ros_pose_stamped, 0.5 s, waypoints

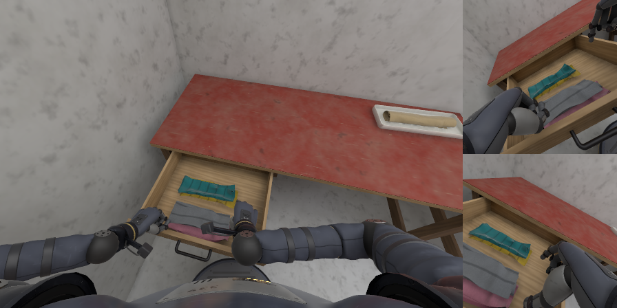R 321 -10 848, 10 20 -98, 97 -25 5, 55, tips 15 -1 125, 15 94 126, 6 44 74, -10 40 66, -22 39 59. L 298 239 824, -1 -18 -98, -97 25 -3, 0, tips 35 -65 102, 21 -42 64, 5 -40 64, -10 -38 59, -22 -38 55. Base. Head 0 54. Camera 123 0 1506, 58 0 -81, 0 -100 0
right_pose: {position: {x: 0.3213, y: -0.0097, z: 0.8477}, orientation: {x: -0.786, y: -0.609, z: -0.100, w: 0.049}}
right_gripper: {position: 0.0548}
right_thumb: {thumb_x: 0.0147, thumb_y: -0.0009, thumb_z: 0.1246}
right_index: {index_x: 0.0147, index_y: 0.0939, index_z: 0.1256}
right_middle: {middle_x: 0.0064, middle_y: 0.0440, middle_z: 0.0743}
right_ring: {ring_x: -0.0099, ring_y: 0.0401, ring_z: 0.0659}
right_little: {little_x: -0.0216, little_y: 0.0389, little_z: 0.0593}
left_pose: {position: {x: 0.2978, y: 0.2392, z: 0.8237}, orientation: {x: 0.609, y: -0.788, z: 0.066, w: 0.060}}
left_gripper: {position: 0.0000}
left_thumb: {thumb_x: 0.0347, thumb_y: -0.0649, thumb_z: 0.1021}
left_index: {index_x: 0.0207, index_y: -0.0415, index_z: 0.0640}
left_middle: {middle_x: 0.0054, middle_y: -0.0400, middle_z: 0.0642}
left_ring: {ring_x: -0.0101, ring_y: -0.0379, ring_z: 0.0585}
left_little: {little_x: -0.0219, little_y: -0.0378, little_z: 0.0548}
base: {forward: 0.0000, left: 0.0000, turn_left: 0.000}
head: {pan: 0.001, tilt: 0.948}

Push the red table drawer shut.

right_pose: {position: {x: 0.3243, y: -0.0881, z: 0.8724}, orientation: {x: -0.787, y: -0.610, z: -0.091, w: 0.004}}
right_thumb: {thumb_x: 0.0148, thumb_y: -0.0012, thumb_z: 0.1245}
right_index: {index_x: 0.0148, index_y: 0.0941, index_z: 0.1256}
right_middle: {middle_x: 0.0063, middle_y: 0.0436, middle_z: 0.0736}
right_ring: {ring_x: -0.0099, ring_y: 0.0401, ring_z: 0.0657}
right_little: {little_x: -0.0212, little_y: 0.0388, little_z: 0.0585}
left_pose: {position: {x: 0.1773, y: 0.2182, z: 0.7797}, orientation: {x: 0.609, y: -0.790, z: 0.068, w: 0.025}}
left_thumb: {thumb_x: 0.0343, thumb_y: -0.0653, thumb_z: 0.1020}
left_index: {index_x: 0.0208, index_y: -0.0415, index_z: 0.0639}
left_middle: {middle_x: 0.0054, middle_y: -0.0400, middle_z: 0.0641}
left_ring: {ring_x: -0.0103, ring_y: -0.0381, ring_z: 0.0584}
left_little: {little_x: -0.0216, little_y: -0.0379, little_z: 0.0548}
base: {forward: 0.0001, left: 0.0000, turn_left: 0.000}
head: {pan: -0.001, tilt: 0.948}
